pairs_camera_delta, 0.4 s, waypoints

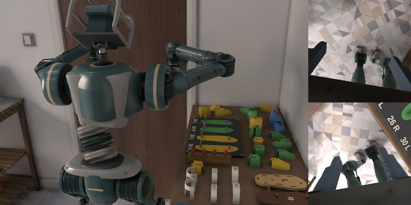R 103 -75 1581, 4 93 36, 80 19 -57, 64. L -317 -131 1735, 4 93 36, 98 4 -21, 110. Base. Camera 716, -4 -93 -36

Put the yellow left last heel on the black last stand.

R: position x=+150 y=+30 z=-14 rotation rx=+0.9 ry=+24.3 rz=+9.1 | L: position x=+0 y=+0 z=+0 | base forward=+0 left=+0 turn_left=+0.0
